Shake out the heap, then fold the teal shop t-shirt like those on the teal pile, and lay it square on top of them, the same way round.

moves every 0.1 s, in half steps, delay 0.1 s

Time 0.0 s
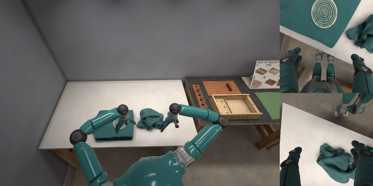C549 R551749381500600500409500458126t500425646i512574647m488574647e622702363 L467749380500600500591500541126t500575645i512426647m488426647e407694337

hold
B500498498
B501494492
B502488483
B502482474
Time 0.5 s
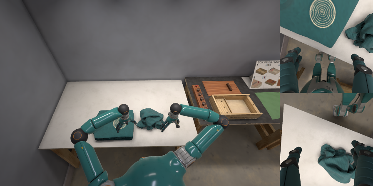C549 R555749382501600500408501461126t500425646i512574647m488574647e626702362 L471749382500600500592500539126t500575645i512426647m488426647e410694340

B502476467
B503471461
B503468456
B503466453
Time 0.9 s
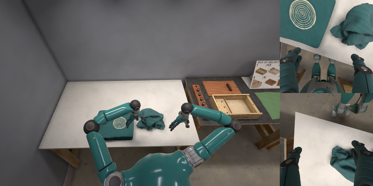C549 R577749382500600500404500471126t500425646i512574647m488574647e645702354 L494749392500600500596500529126t500575645i512426647m488426647e428694357

B503465451
B503465451
B503465452
B503467455
